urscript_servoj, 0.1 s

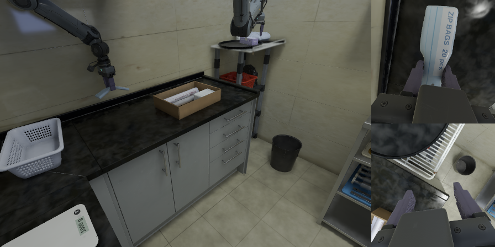R joints 28 8 26 85 -6 -94 -12, 592 -481 1165, 32 -7 -95, -16 -99 2, 76. L joints -12 75 -36 113 -48 -31 65, 221 408 971, 0 0 -100, -64 -77 0, 37. Torso joints 690. Base. Camera -832 -62 1338, 86 4 -51, 2 -100 -6
servoj([0.4810, 0.1435, 0.4541, 1.4775, -0.1052, -1.6485, -0.2179]) # right
rq_move(50) # right
servoj([-0.2161, 1.3096, -0.6268, 1.9718, -0.8356, -0.5398, 1.1259]) # left
rq_move(154) # left
set_torso([0.690])
set_base([0.000, 0.000, 0.0000])

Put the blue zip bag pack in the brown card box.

servoj([-0.2191, 1.3122, -0.6273, 1.9720, -0.8319, -0.5386, 1.1282]) # left
rq_move(157) # left
